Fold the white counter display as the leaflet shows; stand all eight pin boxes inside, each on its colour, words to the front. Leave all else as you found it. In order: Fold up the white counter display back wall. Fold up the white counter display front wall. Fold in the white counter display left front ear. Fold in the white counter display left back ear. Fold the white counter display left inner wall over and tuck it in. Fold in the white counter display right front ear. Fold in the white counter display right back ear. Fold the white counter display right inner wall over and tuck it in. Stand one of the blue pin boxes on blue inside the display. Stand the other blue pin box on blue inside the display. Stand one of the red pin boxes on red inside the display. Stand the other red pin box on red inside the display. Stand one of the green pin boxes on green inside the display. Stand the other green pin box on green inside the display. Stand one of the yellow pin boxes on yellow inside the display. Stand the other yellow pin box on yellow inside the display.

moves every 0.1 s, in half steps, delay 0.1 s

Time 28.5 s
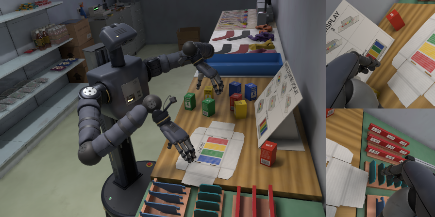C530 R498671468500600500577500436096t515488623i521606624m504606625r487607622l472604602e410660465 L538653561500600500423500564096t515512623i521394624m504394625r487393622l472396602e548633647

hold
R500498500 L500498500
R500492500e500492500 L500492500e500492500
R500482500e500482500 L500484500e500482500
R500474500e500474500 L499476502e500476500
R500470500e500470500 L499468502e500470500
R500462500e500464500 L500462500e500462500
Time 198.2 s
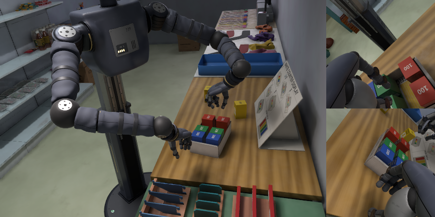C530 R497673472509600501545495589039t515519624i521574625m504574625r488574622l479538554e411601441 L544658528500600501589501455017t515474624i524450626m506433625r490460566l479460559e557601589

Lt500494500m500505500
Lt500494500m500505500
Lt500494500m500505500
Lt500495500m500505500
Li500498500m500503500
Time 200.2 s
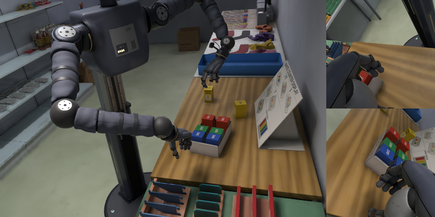C530 R497673472509600501545495589039t515519624i521574625m504574625r488574622l479538554e411601441 L546658596500600500577500564068t515495625i524412625m506412626r490460566l479460559e539545648

L505542619500442500500e469492525
L503564609500448500500e486524520
L503580596500454500500e504548509
L501570570500466500500
L501544538502482501500
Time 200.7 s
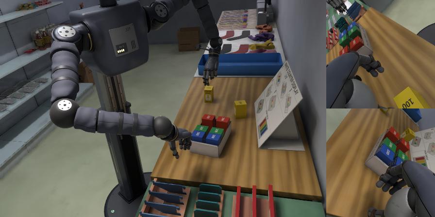C530 R497673472509600501545495589039t515519624i521574625m504574625r488574622l479538554e411601441 L547673626500600500538501593068t515495625i524412625m506412626r490460566l479460559e537552652

L499520515502492501500
hold
L496500498501500498500
hold
hold
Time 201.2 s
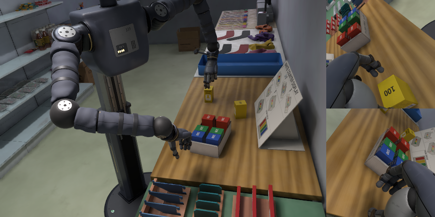C530 R497673472509600501545495589039t515519624i521574625m504574625r488574622l479538554e411601441 L547677629500600500532500595068t515495625i524412625m506412626r490460566l479460559e537554652

L500506500
L500514500
L501522498
L501528498
L498526499
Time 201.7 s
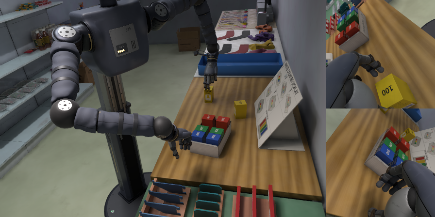C530 R497673472509600501545495589039t515519624i521574625m504574625r488574622l479538554e411601441 L547681629500600500532500595068t515495625i524412625m506412626r490460566l479460559e540558650

L500518500
L499510502
hold
hold
Li500501500m500501500
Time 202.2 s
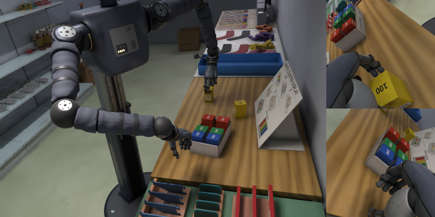C530 R497673472509600501545495589039t515519624i521574625m504574625r488574622l479538554e411601441 L547684629500600500532500595068t515495625i524412625m506412626r490460566l479460559e541560649

L500502500t500496500i500505500m500505500
L500504500i500506500
L500504500i500505500m500505500
L500504500t500497500i500505500m500505500
Lt500497500i500505500m500505500
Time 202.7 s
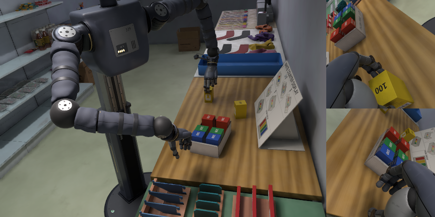C530 R497673472509600501545495589039t515519624i521574625m504574625r488574622l479538554e411601441 L547685629500600500532500595057t515491625i524419625m506418626r490460566l479460559e541561649

Lt500496500i500505500m500505500
Lt500501500i500500501m500506500
Lt500498500i500501500m500501499
Lt500492500i500503500m500502499r500500498l500500499
Lt500487499i500505499m500503499r500500497l500500497
L500498500m500505499r500500497
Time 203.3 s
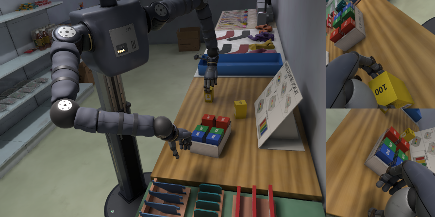C530 R497673472509600501545495589039t515519624i521574625m504574625r488574622l479538554e411601441 L547685629500600500532500595052t515489625i524422626m506422625r490460565l479460559e541561649

L500494500t501488499i499507499m500507499r500500497l501500498
L498480499i499508499m500508499r500500497l501499498
L499460497500502500500r500500497l501499498
L499422484500508500500r500500497l500500498
L498392465499516502500i500506499m500506498r500500497l500500498
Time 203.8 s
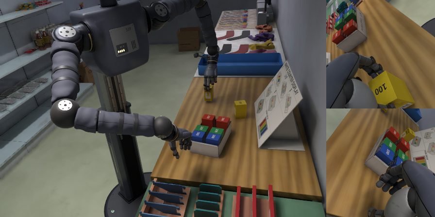C530 R497673472508600501545495589039t515519624i521574625m504574625r488574622l479538554e411601441 L547679629500600500534500594051t516489625i524423625m506423626r490460560l479459555e537552652

L496394433500532500500
L495418399500548500500r500499498l500499498
L497456377499558502500
L498486371499562502500e541540476
L497500369499562502500r499499499l500499499e548576477
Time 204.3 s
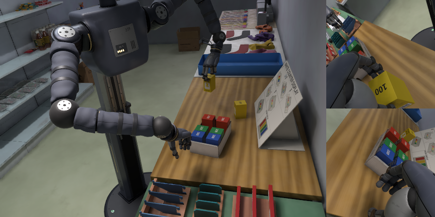C530 R496673472509600501545495589039t515519624i521574625m504574625r488574622l479538554e411601441 L546658604500600500568500573051t516489625i524423625m507423625r490459557l478459552e539544648

L497500369497564501500e545606478
Re501494498 L497500369498564499500e544634466
L499498369499562497500t500487499r500498499
L499498369501562498500
L498500367501562498500
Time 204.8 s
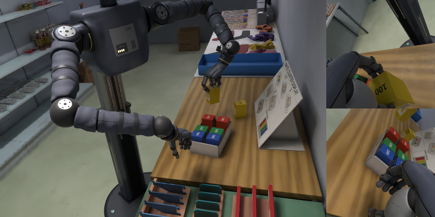C530 R497673472509600501545495589039t515519624i521574625m504574625r488574622l479538554e411600441 L545658568500600500598501521051t515489625i524423625m507423625r490457556l478458551e551581634

L496500366500562500500
L494500371500562500500
L492498384500558500500
L493498402498548499500e511520371
L496498437499532497500e511496416
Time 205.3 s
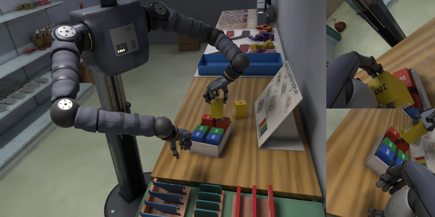C530 R497673472508600501545495589039t515519624i521574625m504574625r488574622l479538554e411600441 L544658534499600500594501466051t515489625i524423625m507423625r490457556l478458551e556602595

L497498471501516498500e507490456
L497500492e504494484
hold
hold
hold
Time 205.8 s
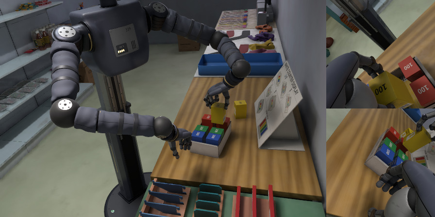C530 R497673472509600501545495589039t515519624i521574625m504574625r488574622l479538554e411600441 L544658528500600500589500455051t515489625i524423625m507423625r490457556l478458551e557601589

L497508501498500499500
L498516504496498498500
L497526505
L498534504
L500544500
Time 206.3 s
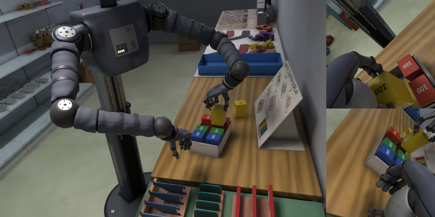C530 R497673472509600501545495589039t515519624i521574625m504574625r488574622l479538554e411600441 L544662528501600499590499456051t515489625i524423625m507423625r490457556l478458551e556603590

L501550498t502487499
L502552496
L506552496
L505552498
L505548498
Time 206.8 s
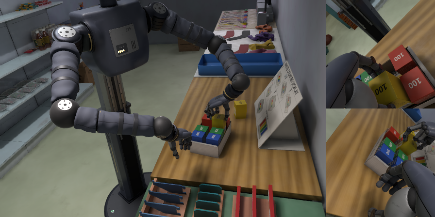C530 R497673472509600501545495589039t515519624i521574625m504574625r488574622l479538554e411600441 L545676527501600499590499456051t516489625i524423625m507423625r490457556l478458551e553608587

L504538497
L501526498
L500514500
hold
hold
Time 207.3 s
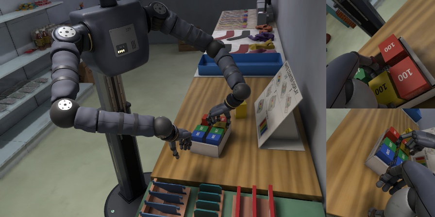C530 R497673472509600501545495589039t515519624i521574625m504574625r488574622l479538554e411600441 L545684527501600499590499456051t516489625i524423625m507423625r490457556l478458551e552610585

Lt500487498
Lt500490499i499504500m500504500
L500502500t500497500i500502500m500501500
Lt500501500i500499500m500499500
L500502500t500502500i500498499m500498499
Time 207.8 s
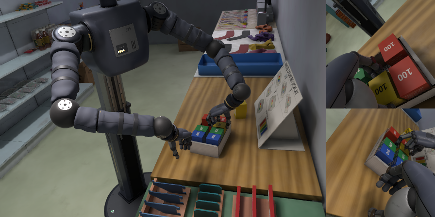C530 R497673472509600501545495589039t515519624i521574625m504574625r488574622l479538554e411600441 L545685527501600499590499456053t516490625i524422625m507422626r490457556l478458551e552610585

Lt500503500i500497500m500497500
Lt500504500i500496500m500496500
L500494500i500494500m500494500r500502504l501502503
L500478500t499501500r500501503l500501503
L501462503t499499500r500502506l500501504
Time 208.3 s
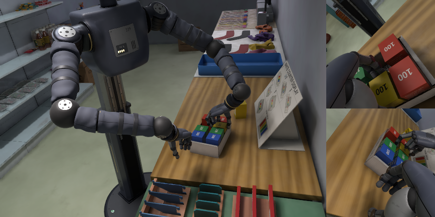C530 R497673472509600501545495589039t515519624i521574625m504574625r488574622l479538554e411600441 L545683527501600499590499456064t516494625i524415625m507415625r490458559l478459553e552609585

L505450507r500500504l500501502
L511448514502496501500r500500504l500500502
L527466536501490503500r500500502l501502503
L543488560499484502500r500500502
L557500578500480500500r500500502l501501503
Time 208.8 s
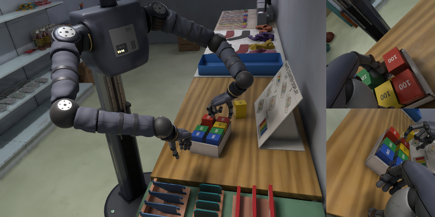C530 R497673472509600501545495589039t515519624i521574625m504574625r488574622l479538554e411600441 L551673535500600499593499463064t515493625i524414625m507414625r490459564l479461558e556604595

L566500587502478501500r500500502
L570502592502476501500r500501501
L570500592500476500500
L567500593500476500500
L567500588500476500500
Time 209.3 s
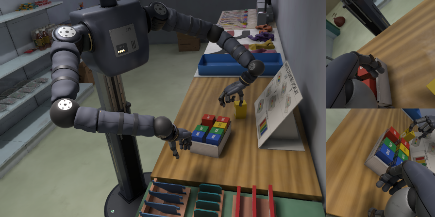C530 R497673472509600501545495589039t515519624i521574625m504574625r488574622l479538554e411600441 L568673557500600499598500482064t515493625i524414625m507414625r490460566l479461560e556598610

L560504580502480501500
L549508567502484501500
L532516543501488498500
L516522522
L505514507500498500500
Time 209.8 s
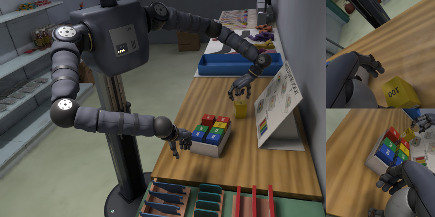C530 R497673472509600501545495589039t515519624i521574625m504574625r488574622l479538554e411600441 L582676575500600500600500498064t515493625i524414625m507414625r490460566l479461560e555594618

hold
hold
L500510500t500502500i500497500m500497500
L500520500
L498526499
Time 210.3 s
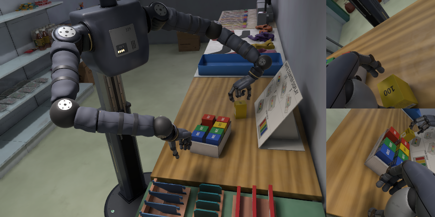C530 R497673472509600501545495589039t515519624i521574625m504574625r488574622l479538554e411600441 L582679575500600500600500498067t515494625i524412625m507412625r490460566l479461560e555596616

L500528500
L500524500
L500516500
hold
hold
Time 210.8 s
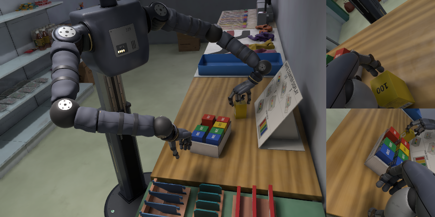C530 R497673472509600501545495589039t515519624i521574625m504574625r488574622l479538554e411600441 L582684575500600500600500498068t515495625i524412625m507411625r490460566l479461560e555599614

hold
L500502500t500496500i500507500m499505500
L500504500
L500504500t500496500i500506500m500505500
L500502500t500496500i500506500m500505500
L500502500t500496500m500505500
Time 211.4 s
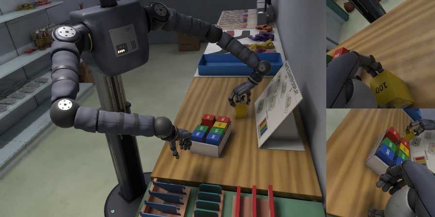C530 R497673472509600501545495589039t515519624i521574625m504574625r488574622l479538554e411600441 L582685575500600500600500498056t515490625i524419625m506418625r490460566l479461560e554599613

Lt500496500i500505500m500505500
Lt500501500i499499500m500505500
Lt500498500i499501500m500501500
Lt500493499i499503500m500501499r500500499l500500499
Lt501488499i500505500m500503499r500500497l500500497
L499498502t501488499i500506500m500505499l501500497
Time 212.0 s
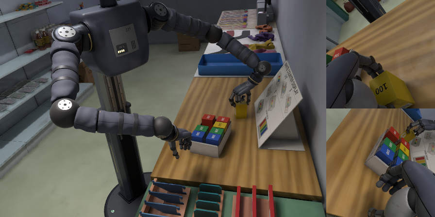C530 R497673472509600501545495589039t515519624i521574625m504574625r488574622l479538554e411600441 L582685575500600500600500498053t515489624i523421625m506421625r490460566l479461559e554599613

L499494502t501488499i500507499m500507499r500500497
L498480499i499508499r500500497l501499497
L497460496i499507499
L489422490500502500500r500500497l500500498
L476392481500506500500r500499497l500500498
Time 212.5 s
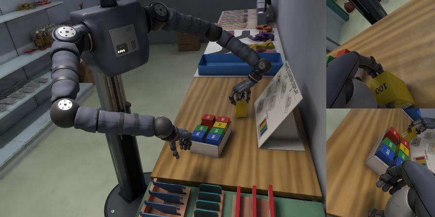C530 R497673472508600501545495589039t515519624i521574625m504574625r488574622l479538554e411600441 L581679575500600500600500498051t515488624i524422625m506422625r490460560l479460554e555594618

L452396462500512500500
L430418444500518500500
L416454431501522503500t500487499r499499498l500499499
L411484423501524503500
L408500424499524502500
